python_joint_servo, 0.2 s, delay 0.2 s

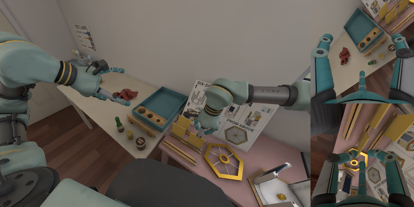R joints 105 27 -105 114 -112 94 -104, 442 -94 174, 4 -2 -100, 94 -34 5, 29, tips 0 -22 147, 20 12 146, -20 12 146. L joints 63 71 -12 144 -124 115 -97, 381 280 373, 66 -31 -68, -54 -83 -15, 142, tips 0 82 147, 71 -41 147, -71 -41 147. Torso joints 304. Base. Camera 105 29 607, 71 23 -66, 31 -95 0
right.servo_j([1.828, 0.477, -1.832, 1.986, -1.954, 1.633, -1.813])
right.gripper.move(0.029)
right.move_thumb(0.000, -0.022, 0.147)
right.move_index(0.020, 0.012, 0.146)
right.move_middle(-0.020, 0.012, 0.146)
left.servo_j([1.102, 1.232, -0.204, 2.516, -2.157, 2.011, -1.694])
left.gripper.move(0.142)
left.move_thumb(0.000, 0.082, 0.147)
left.move_index(0.071, -0.041, 0.147)
left.move_middle(-0.071, -0.041, 0.147)
torso.move(0.304)
base.move(0.000, 0.000, 0.000)

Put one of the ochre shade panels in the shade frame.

right.servo_j([1.785, 0.460, -1.852, 1.975, -1.989, 1.602, -1.797])
right.gripper.move(0.025)
right.move_thumb(0.000, -0.022, 0.146)
right.move_index(0.018, 0.011, 0.147)
right.move_middle(-0.018, 0.011, 0.147)
left.servo_j([1.099, 1.233, -0.201, 2.516, -2.156, 2.010, -1.695])
